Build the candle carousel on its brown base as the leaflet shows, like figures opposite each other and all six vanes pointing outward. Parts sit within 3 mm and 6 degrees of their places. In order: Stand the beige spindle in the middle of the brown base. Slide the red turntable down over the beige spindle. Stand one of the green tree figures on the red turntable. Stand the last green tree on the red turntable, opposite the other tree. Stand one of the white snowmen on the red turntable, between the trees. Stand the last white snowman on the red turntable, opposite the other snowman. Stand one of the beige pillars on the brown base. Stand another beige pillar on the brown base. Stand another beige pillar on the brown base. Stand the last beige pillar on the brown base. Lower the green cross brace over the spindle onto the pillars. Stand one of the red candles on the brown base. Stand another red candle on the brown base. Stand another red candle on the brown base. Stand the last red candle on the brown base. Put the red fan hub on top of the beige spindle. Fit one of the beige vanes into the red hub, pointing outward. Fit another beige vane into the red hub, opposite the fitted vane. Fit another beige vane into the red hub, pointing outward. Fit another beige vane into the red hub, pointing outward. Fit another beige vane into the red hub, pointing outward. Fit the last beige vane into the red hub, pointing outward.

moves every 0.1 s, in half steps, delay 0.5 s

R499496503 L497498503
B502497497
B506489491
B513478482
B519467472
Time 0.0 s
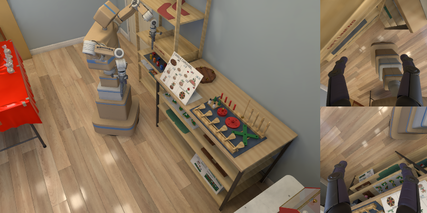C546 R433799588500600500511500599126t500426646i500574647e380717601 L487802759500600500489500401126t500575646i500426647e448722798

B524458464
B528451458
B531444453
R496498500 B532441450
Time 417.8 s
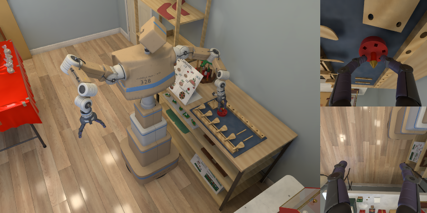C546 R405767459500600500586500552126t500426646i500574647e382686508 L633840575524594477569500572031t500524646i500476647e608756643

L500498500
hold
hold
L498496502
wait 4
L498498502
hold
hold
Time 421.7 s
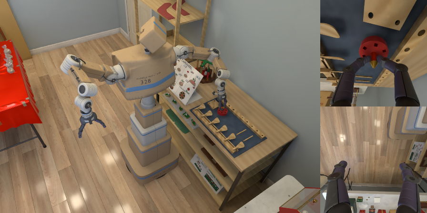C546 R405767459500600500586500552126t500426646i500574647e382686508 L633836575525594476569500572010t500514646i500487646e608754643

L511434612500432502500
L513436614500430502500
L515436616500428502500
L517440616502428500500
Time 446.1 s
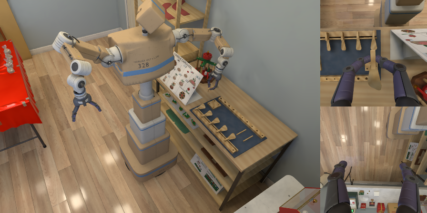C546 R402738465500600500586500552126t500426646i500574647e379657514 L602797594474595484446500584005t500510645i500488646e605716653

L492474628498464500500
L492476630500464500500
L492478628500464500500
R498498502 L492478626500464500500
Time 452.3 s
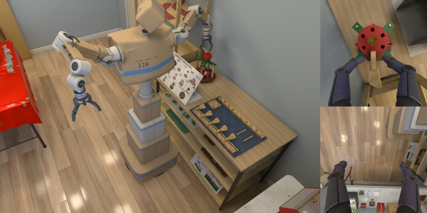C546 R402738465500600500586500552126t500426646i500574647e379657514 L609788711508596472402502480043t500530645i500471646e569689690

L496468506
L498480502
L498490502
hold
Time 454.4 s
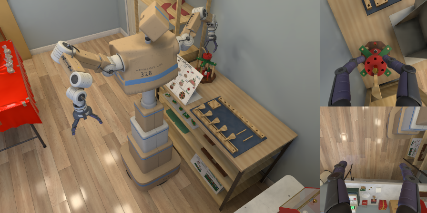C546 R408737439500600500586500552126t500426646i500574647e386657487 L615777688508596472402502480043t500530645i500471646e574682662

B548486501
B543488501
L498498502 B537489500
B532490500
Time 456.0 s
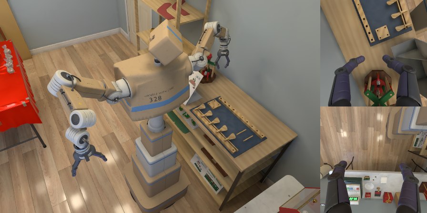C546 R423737385500600500586500552126t500426646i500574647e400657433 L629777634508596472402502480043t500530645i500471646e588682609

L501520394500528500500
L501526378500534500500
L501532372500536502500
L501536372498536502500
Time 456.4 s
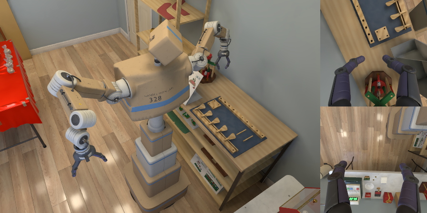C546 R423738384500600500586500552126t500426646i500574647e400657433 L630777631507596472402502482043t500530645i500471646e588681608

L501538376498534500500
L501540378498532500500
L501544376500534500500
L501546380500534502500
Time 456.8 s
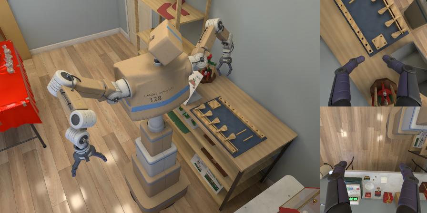C546 R423738385500600500586500552126t500426646i500574647e400657433 L630781611502596472400502501043t500530645i500471646e590675605

L501550378498534502500
L501550382498532500500
L501552380500532500500
L499552384500530500500
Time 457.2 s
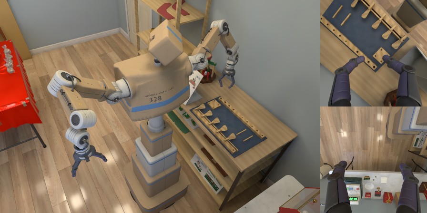C546 R423738384500600500586500552126t500426646i500574647e400657433 L630790585494596472403501526043t500530645i500471646e599676600

L499556384500532500500
L499560384498532500500
L501560388500530500500
L501562386500530500500
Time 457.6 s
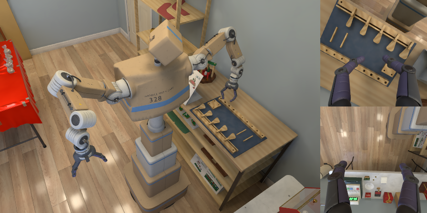C546 R423738384500600500586500552126t500426646i500574647e400657433 L630800560486595474412500548043t500530645i500471646e611686593

L499562392500530498500
L499560402500528498500
L499550420500522498500
L499540436500516498500
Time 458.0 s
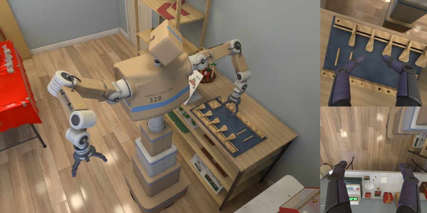C546 R423738384500600500585500552126t500426646i500574647e400657433 L631812536480595477425500567043t500530645i500471646e623703582

L500526462500510498500
L498514482
L500504494500502498500
hold
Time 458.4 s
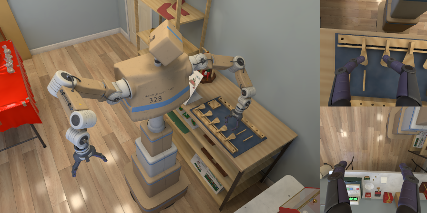C546 R423738384500600500585500552126t500426646i500574647e400657433 L631826514475595482441500581043t500530645i500471646e628723563

L500500500
L498500502500500500500
L498498502
hold
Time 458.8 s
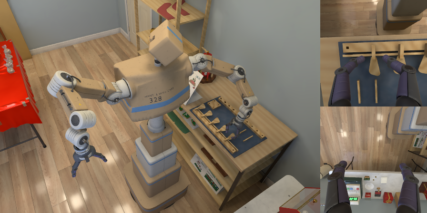C546 R423738384500600500586500552126t500426646i500574647e400657434 L631832504474595484448500586043t500530645i500471646e627731552

hold
L496504502t500496500i500505500
L494512500
L490522500
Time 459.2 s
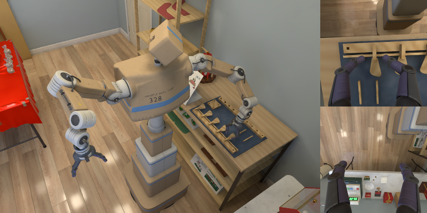C546 R423738384500600500586500552126t500426646i500574647e400657433 L631833504474595484449500586043t500530645i500471646e627731551

L488530498t500496500i500505500
L488532498i500505500
L490530496t500496500
L492522498t500496500i500505500
L494512500i500505500
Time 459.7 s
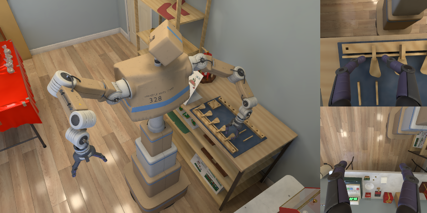C546 R423738384500600500586500552126t500426646i500574647e400657433 L630834504474595485449500586037t500527645i500474646e627732551

L496504502t500496500i500505500
Lt500497501i500505500
Lt500497501i500505500
Lt500496500i500505500
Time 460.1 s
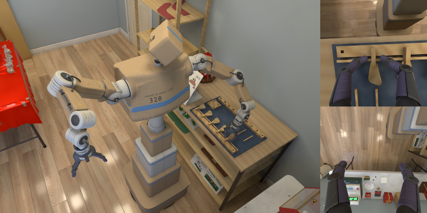C546 R423738384500600500586500552126t500426646i500574647e400657433 L628841503474595485449500586027t500523645i500479646e625736548

Lt500495500i500505500
Lt500495500i500505500
Lt500495500i500499500
Lt500495498i500508497
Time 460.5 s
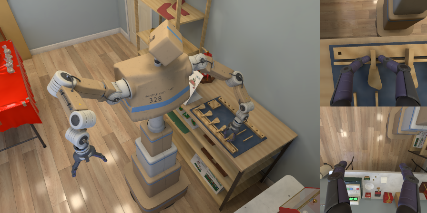C546 R423738384500600500586500552126t500426646i500574647e400657433 L628843503474595484449500586018t500518646i500484646e624738547

Lt500487493i500523488
L500492500t500479488i500535479
L500484502t500477487i500536477
L498470502i500536477
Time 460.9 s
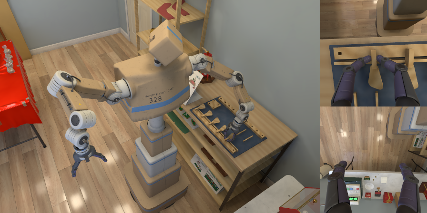C546 R423738384500600500586500552126t500426646i500574647e400657433 L628843503474595484449500586009t500514646i500488647e624738547

L498458502
L498450502
L500450502
L500458500
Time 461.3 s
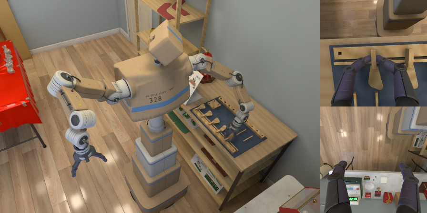C546 R423738384500600500586500552126t500426646i500574647e400657433 L628843503474595484449500586006t500512645i500489646e624737547

L498470502
L498482502
hold
hold
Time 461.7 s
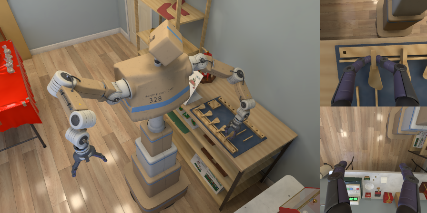C546 R423738384500600500586500552126t500426646i500574647e400657433 L628836503474595485449500586005t500511645i500489646e626733551

hold
B497500500
B486500500
B471500500
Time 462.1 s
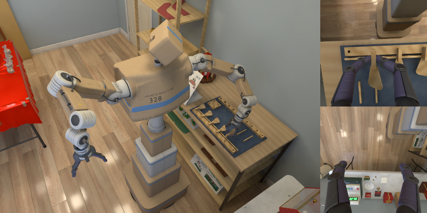C546 R423738384500600500586500552126t500426646i500574647e400657433 L628829503474595485449500586005t500511645i500489646e627730554

B457501501
B446501501
B439501501
B439501501
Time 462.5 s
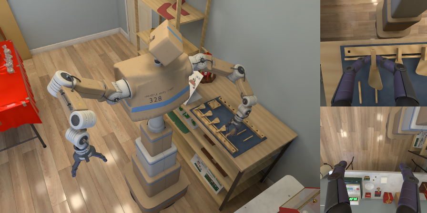C546 R423738384500600501586500552126t500426646i500574647e399657434 L628829503474595485449500586005t500511645i500489646e627730554

B442501501
B450501501
B463501500
B479501500
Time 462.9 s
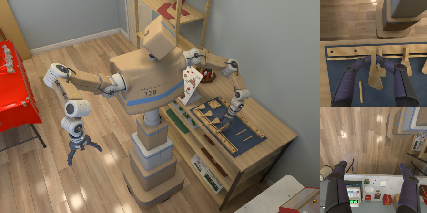C546 R413738401500600500585500552126t500426646i500574647e390657448 L618829520474595484449500586005t500511645i500489646e619729569

hold
hold
hold
hold
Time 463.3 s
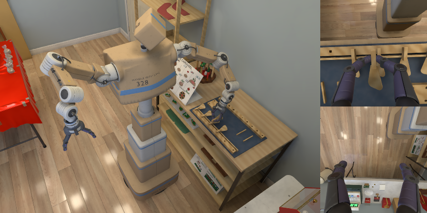C546 R402738420500600500585500552126t500426646i500574647e380657467 L607829540474595484448500586005t500511645i500489646e607730588

hold
L496496506
hold
hold
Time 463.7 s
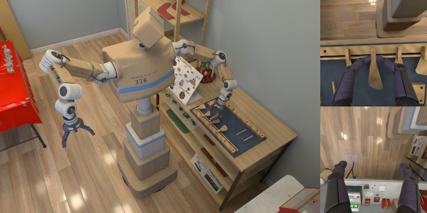C546 R401738422500600500585500552126t500426646i500574647e378657471 L605829542474595484448500586005t500511645i500489646e605730592

L500490512500504500500
L500480528500510500500
L502466554500520500500
L502456576500528500500
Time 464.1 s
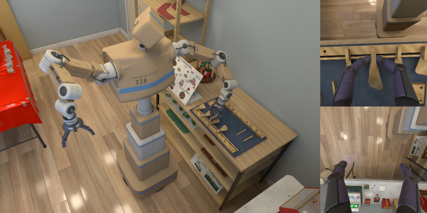C546 R401738423500600500585500552126t500426646i500574647e377657472 L605829542474595484448500586005t500511645i500489646e605730593

L505446598500536500500
L505442610500542500500
R498498502 L507442616500544500500
L505444618502544500500
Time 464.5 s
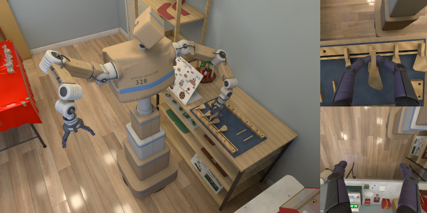C546 R401738422500600500585500552126t500426646i500574647e378657472 L606827545473595486452500588005t500511645i500489646e605728595

L505446620502544500500
L505448622502546500500
L507450622500548500500
L505450622500548500500
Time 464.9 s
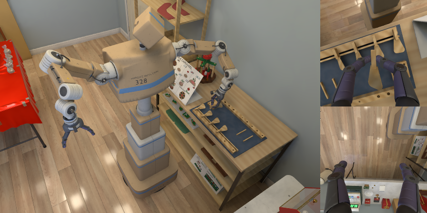C546 R401738423500600500585500552126t500426646i500574647e378657472 L607816566471596493477501597005t500511645i500489646e605718606

L505452622500546500500
L505454624502546500500
L505458624502548498500e466452532
L505458624502548498500e464454530
